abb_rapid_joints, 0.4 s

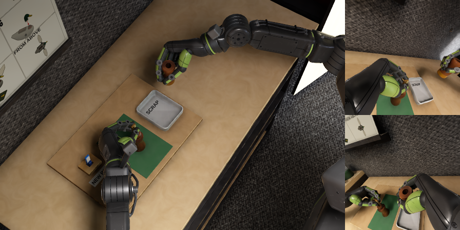R joints 54 60 -46 98 90 -44 48, 567 -214 938, 7 79 -62, 100 -9 0, 0, tips 15 38 123, 24 52 124, 6 52 124, -10 45 57, -22 42 51. L joints 66 26 -75 85 -113 25 -109, 578 -76 871, -9 -86 -50, -99 11 0, 2, tips 16 -37 124, 24 -55 125, 6 -53 126, -10 -40 64, -21 -39 58. Torso joints 317. Base. Camera 201 418 2006, 23 -44 -86, -86 -51 3
T_ROB_R: MoveAbsJ [54.1,60.2,-46.2,97.5,89.6,-44.3,47.5], vmax, fine, tool0;
T_ROB_R: g_MoveTo 0.0;
T_ROB_R: Set_thumb [14.8,38.4,122.6];
T_ROB_R: Set_index [23.8,52.0,123.9];
T_ROB_R: Set_middle [5.7,52.4,124.5];
T_ROB_R: Set_ring [-9.9,44.8,56.8];
T_ROB_R: Set_little [-21.9,41.7,50.8];
T_ROB_L: MoveAbsJ [65.5,26.1,-75.0,84.6,-112.8,25.0,-108.6], vmax, fine, tool0;
T_ROB_L: g_MoveTo 1.5;
T_ROB_L: Set_thumb [15.7,-37.1,124.5];
T_ROB_L: Set_index [23.8,-54.6,125.3];
T_ROB_L: Set_middle [6.0,-52.7,125.7];
T_ROB_L: Set_ring [-10.2,-40.0,64.1];
T_ROB_L: Set_little [-21.1,-38.8,58.0];
Set_torso [317.1];
Set_base [0.0,0.0,0.0];

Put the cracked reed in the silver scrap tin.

T_ROB_R: g_MoveTo 0.2;
T_ROB_R: Set_thumb [11.2,46.1,119.8];
T_ROB_R: Set_index [23.1,49.7,123.0];
T_ROB_R: Set_middle [5.5,49.8,123.2];
T_ROB_R: Set_ring [-10.2,44.1,56.6];
T_ROB_R: Set_little [-21.5,41.3,51.4];
T_ROB_L: MoveAbsJ [67.3,26.5,-74.1,86.1,-112.6,27.3,-107.0], vmax, fine, tool0;
T_ROB_L: g_MoveTo 0.0;
T_ROB_L: Set_thumb [16.5,-52.4,118.6];
T_ROB_L: Set_index [21.8,-48.0,122.8];
T_ROB_L: Set_middle [5.6,-44.4,121.7];
T_ROB_L: Set_ring [-10.2,-39.9,59.8];
T_ROB_L: Set_little [-20.1,-39.9,54.5];
Set_base [0.1,0.2,0.0];
